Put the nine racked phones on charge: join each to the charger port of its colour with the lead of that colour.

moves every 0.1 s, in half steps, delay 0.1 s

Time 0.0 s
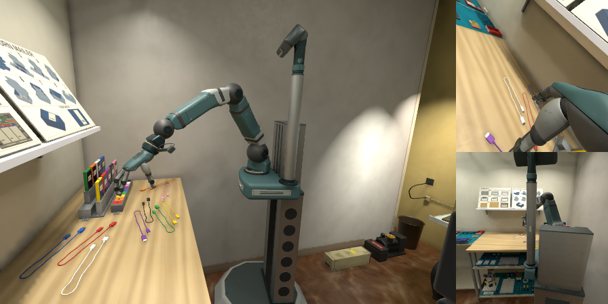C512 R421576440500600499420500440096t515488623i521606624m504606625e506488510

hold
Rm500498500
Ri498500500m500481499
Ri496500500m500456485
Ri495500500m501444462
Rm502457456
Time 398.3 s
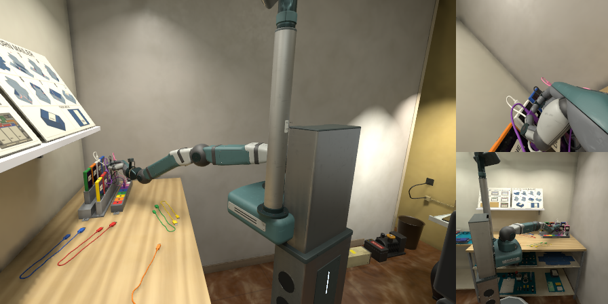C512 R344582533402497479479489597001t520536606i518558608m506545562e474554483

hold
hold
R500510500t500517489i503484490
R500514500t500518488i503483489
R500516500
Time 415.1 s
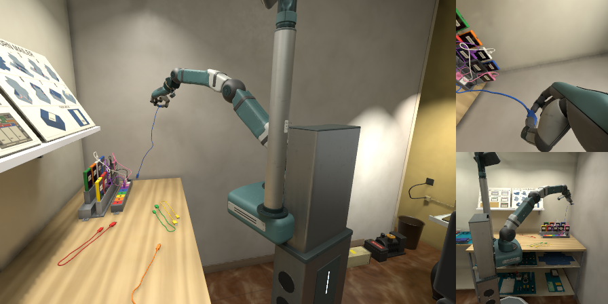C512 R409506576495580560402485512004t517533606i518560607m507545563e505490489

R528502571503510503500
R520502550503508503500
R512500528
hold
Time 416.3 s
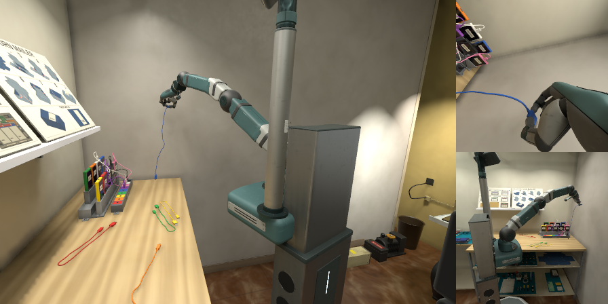C512 R415506590498579562403483519004t517533606i518560607m506545563e504497496

hold
hold
hold
hold
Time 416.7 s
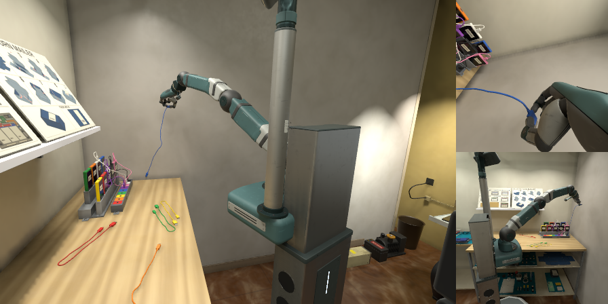C512 R415506590498579562403483518004t517533606i518560607m507545563e504497496

hold
hold
hold
hold
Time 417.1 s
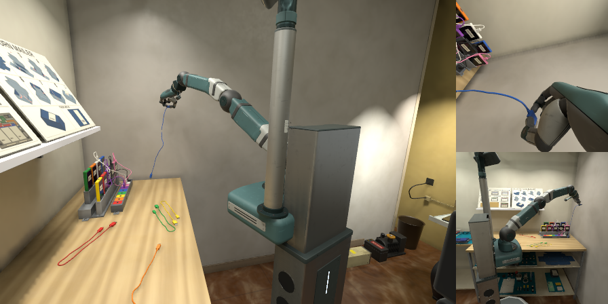C512 R415506590498579562403483518004t517533606i518560607m507545563e504497496

hold
hold
hold
hold
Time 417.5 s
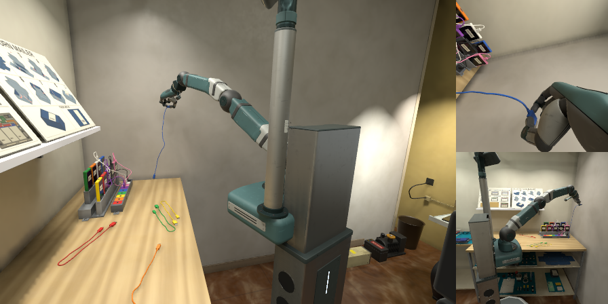C512 R415506590498579562403483518004t517533606i518560607m507545563e504497496

hold
hold
hold
hold
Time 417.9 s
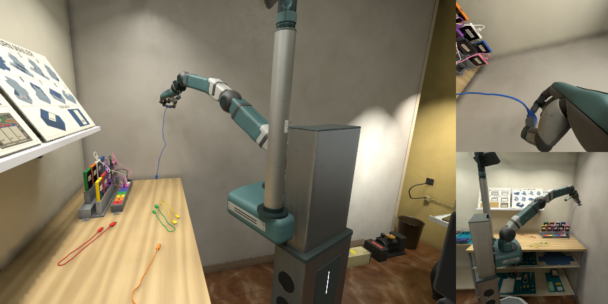C512 R415506590498579562403483518004t517533606i518560607m507545563e504497496

hold
hold
hold
hold
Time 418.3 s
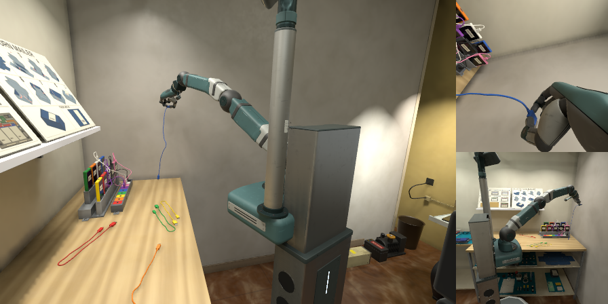C512 R415506590498579562403483518004t517533606i518560607m507545563e504497496

hold
hold
hold
hold
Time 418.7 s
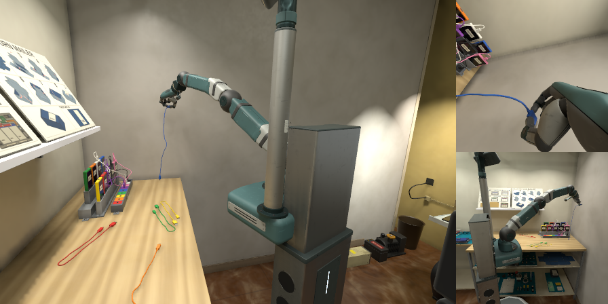C512 R415506590498579562403483518004t517533606i518560607m507545563e504497496

hold
hold
hold
hold
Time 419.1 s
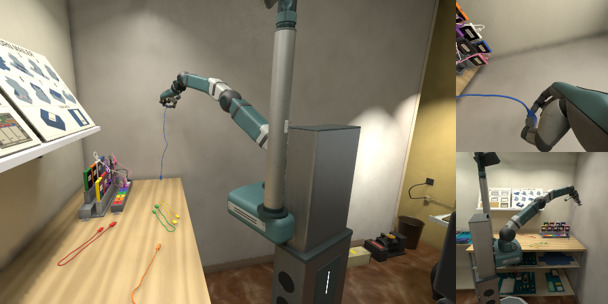C512 R415506590498579562403483518004t517533606i518560607m507545563e504497496

hold
hold
hold
hold
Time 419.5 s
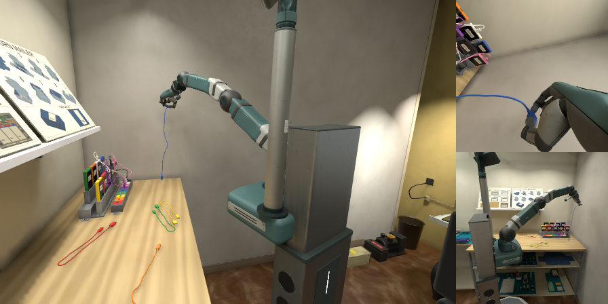C512 R415506590498579562403483518004t517533606i518560607m507545563e504497496

hold
hold
hold
hold
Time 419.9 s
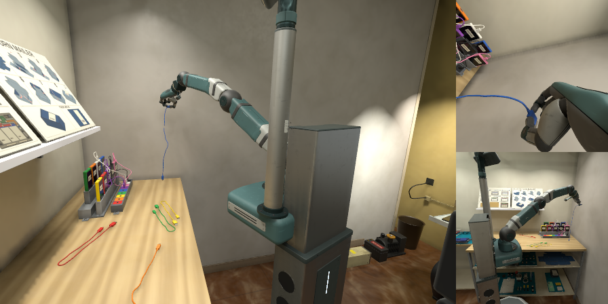C512 R415506590498579562403483518004t517533606i518560607m507545563e504497496

hold
hold
hold
hold
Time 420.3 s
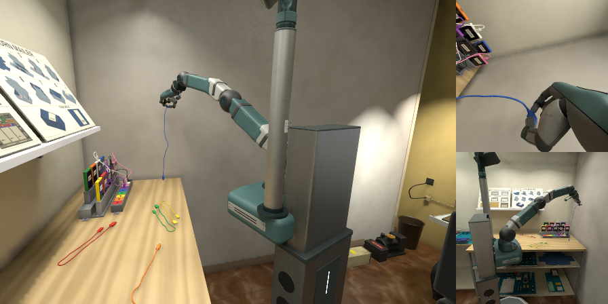C512 R415506590498579562403483518004t517533606i518560607m507545563e504497496

hold
R499518498490504502500t501513493i503487492
R498540494479510501500
R493556488475510501500
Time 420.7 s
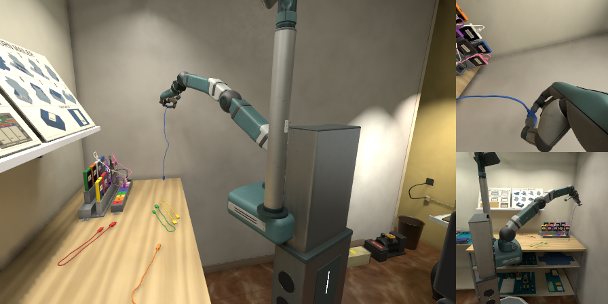C512 R415509589499582558404483522004t517534606i519560607m507545563e503499497

R489562474474510499500
R479560454478502493500
R469558439484494491500
R466560429486492490500
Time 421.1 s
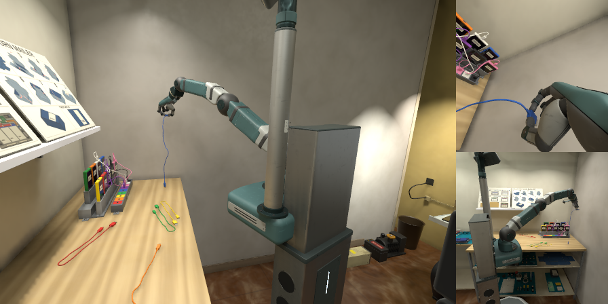C512 R412521583503590544405489528003t517534606i521560607m507545563e501500496

R466562425487494494500
R468568429487498500500
R467572433488504509500
R469578437488510515500
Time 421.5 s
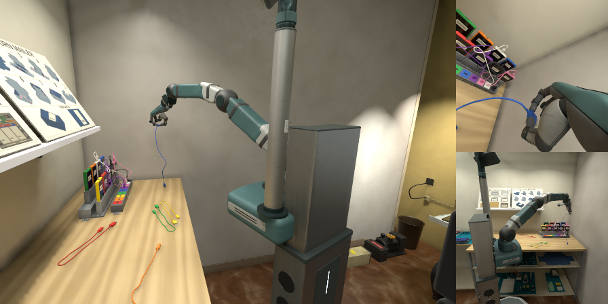C512 R405535568505593536403495525003t517534606i521560607m507545563e500496490

R472580440488514519500
R475582443485518524500
R477586449483520530500
R479586452480524533500
